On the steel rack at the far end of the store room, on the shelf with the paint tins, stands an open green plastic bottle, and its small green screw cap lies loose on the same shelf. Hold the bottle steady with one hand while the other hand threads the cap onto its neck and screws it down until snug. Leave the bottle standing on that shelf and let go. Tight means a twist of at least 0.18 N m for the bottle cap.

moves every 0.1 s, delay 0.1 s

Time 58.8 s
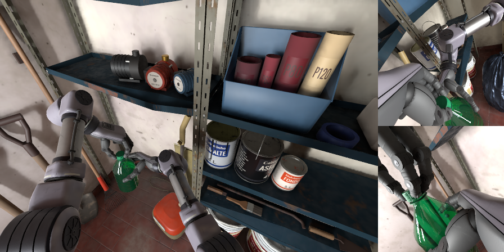C540 R434641344416536459457500590077t517502624i525592625m505594625r485593622l463587610e517616267 L435617344499600492406497467021t518471624i522436625m505434625r488457556l472460550e435584269 E490540

Ri500480500r500493500
Ri500480500 Lt493469487m500516493
Ri500481500
Rt498535497i500481500
R501499499i500481500 L500500499
Ri500481500
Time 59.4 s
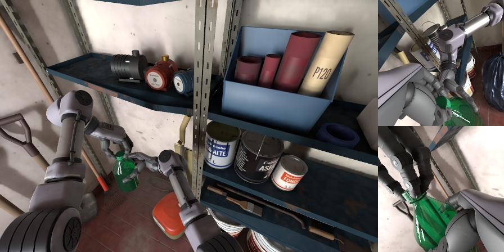C540 R434641344416536460457500590077t516502624i525592625m505594625r485593621l463587610e517616267 L435617344499600492406497467021t518471624i522436625m505434625r488457556l472460550e435584269 E490540

Ri500481500
Ri500481500
Ri500481500 Lt492469487
Ri500481500
Ri500481500 Lt496484495i500508498m500509497
Rt497534497i500481500 Lt501500500i500501500m500501500
Ri500481500 Lt500501500i500499500m500499500
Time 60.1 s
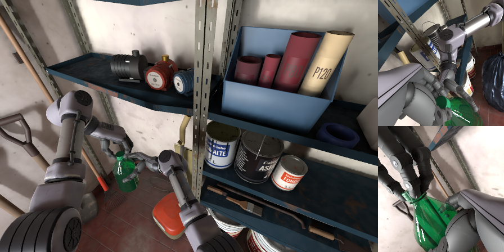C540 R434641344416536459456500590076t516502624i525592625m505594625r485593621l463587610e517616267 L435617344499600492406497467023t519472624i522435625m505433625r488457556l472460550e435584269 E490540

Ri500481500 L500500499
Rt500534497i500481500 Lt498500500i500499500m500499500
R501500499i500481500m499488499 Lt498500500m500499500
Ri500481500m499488499 Lt498505500i500496500m500495500
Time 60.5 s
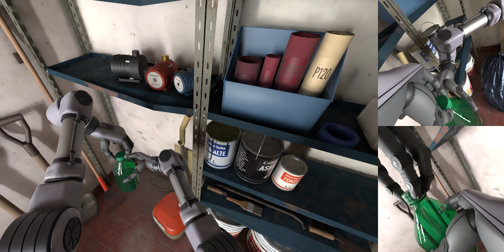C540 R434641343416536459456500590076t514502624i525592625m505594625r485593621l463588609e517616267 L435617344499600491405497468027t519474624i522433625m505431625r488457556l472460550e435584269 E490540

Rt502534497i500481500m499488499 Lt497509500i501492500m500491500r500502505l500501504
Ri500481501 Lt497510500i501489499m500491500r500501505l501503505
Ri500482501 L500500500t498506500i501493500m500496500r500501505l501502506
Ri500482501l499499500 Lt499502500i500498500r500501505l500501505
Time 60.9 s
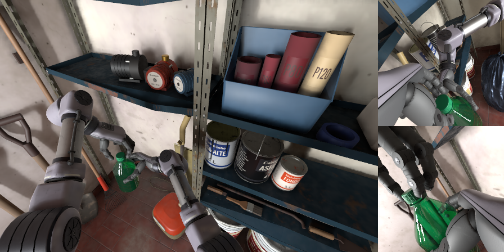C540 R434641343416536458455500589077t513502624i525592626m505594625r485593621l463588610e517616267 L435617344499600491405496469046t515483624i523422625m505422625r488459561l473463555e435584269 E490540

R500500500500501500500t503535497i500481500m499488499l499499500 Lm500502500r500501505l500500504
Ri500481500m499488499l499500500 L500498500m500501500r500501504
Ri500481500m499488499l499500500 L500495500i500501500
Ri500482500m499489499r500492501 L500488501
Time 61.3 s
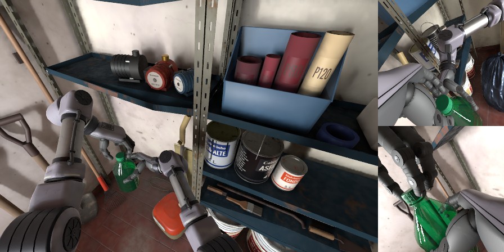C540 R434641343416536459456500590076t514501624i525591626m505594625r485593621l463588609e517617266 L435616344499600491405496469045t515483624i523423625m505424625r489460566l473463559e435583269 E490540

Rt503535497i500482500m499489499r500492501 L499478501501499499500
R504500501i500482500m499489499r500492501 L495468504504495497500
R511500502501501500500t504535497i500482500m499489499r500493500 L490462509510488495500
R525501502501504500500i500482500m499489499r500493500 L487467509514482492500
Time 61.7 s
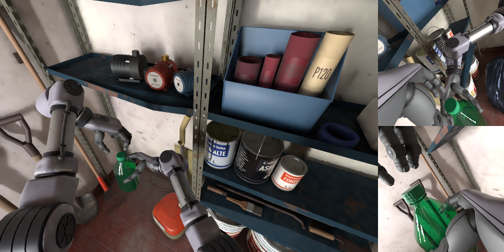C540 R436641344416536460457499590076t515501624i525592625m505594625r485593622l463588609e518618265 L433604346503600499408503460045t515483624i523424625m505424625r489460566l473463559e433582269 E490540

R542501501501506499500i500482500m499489499r500494500 L486483503516479487500
R555502499500509499500i500482500m499489499r500493500 L489494493515480485500
R565501497500512500500i500481500m499489499r500493500 L493494482513482485500
R569501494500515500500i500481501m499489500r500493500 L497492477510487488500
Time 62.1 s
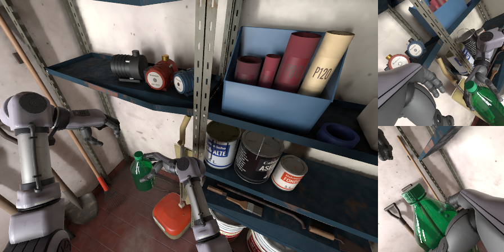C540 R458641344412537472469499595076t516501624i525592625m505594625r485593621l463588609e525635255 L429597345518595524426529439044t515483624i523424625m505424625r489460566l473463559e424605261 E490540

R570500492500518500500i500481501m499489500r500493500 L499493480507492491500
R568499490500520501500t501535497i500481500m499489499r500493500 L500496488503496495500
R567498488500522501500i500481500m499489499r500493500 L500499495501498498500
R567498486500524500500i500481500m499489499r500493500
